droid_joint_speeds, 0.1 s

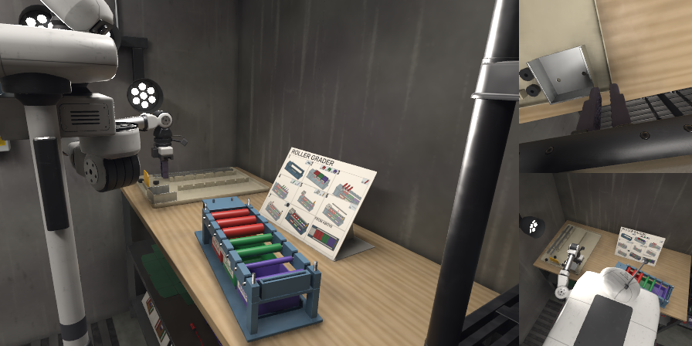R joints -112 94 84 103 84 94 10, 489 433 138, 1 0 -100, -2 -100 0, 13. Torso joints 638. Base. Camera 126 -865 516, 51 82 -27, 85 -52 4

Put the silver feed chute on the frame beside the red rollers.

[0.22, -0.06, 0.14, -0.81, 0.12, -0.07, 0.49, 0.88, 0.000, 0.000, 0.000, 0.00]
